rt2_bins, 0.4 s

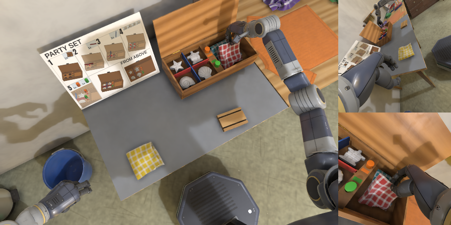R 729 -368 107, -2 0 -100, 100 1 -2, 0, tips 16 43 122, 23 58 124, 6 58 125, -10 43 56, -22 42 51. L 416 464 174, 5 -13 -99, -30 94 -13, 29, tips 14 -25 124, 24 -69 125, 7 -69 125, -10 -40 66, -21 -39 59. Base. Camera 303 173 946, 29 -14 -95, -47 -88 -1

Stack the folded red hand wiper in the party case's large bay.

0 130 128 126 128 125 128 255 128 128 128 128 128 128 128 128 128 128 128 128 128 128 128 128 128 128 128 128 128 178 128 128 128 128 128 128 128 128 128 128 128 128 128 128 128 128 128 128
